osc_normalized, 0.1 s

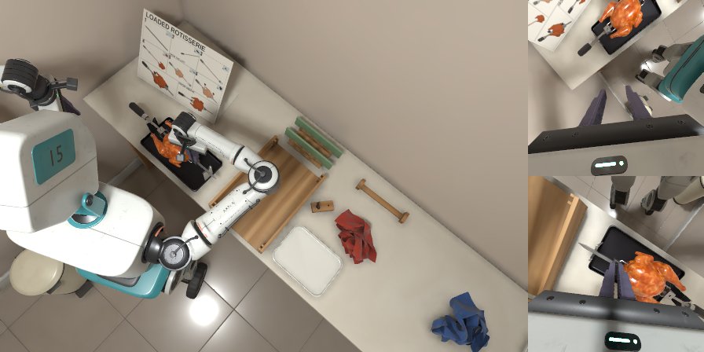R 399 -114 129, -1 0 -100, -1 100 0, 7. L 311 206 347, 9 0 -100, -76 -64 -7, 46. Base. Camera 14 -418 1286, 33 3 -94, 32 -94 9

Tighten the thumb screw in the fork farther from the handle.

[0.000, 0.000, 0.000, 0.006, -0.001, -0.348, 1.00, 0.000, 0.000, 0.000, 0.000, 0.000, 0.000, 0.28, 0.000, 0.000, 0.000]
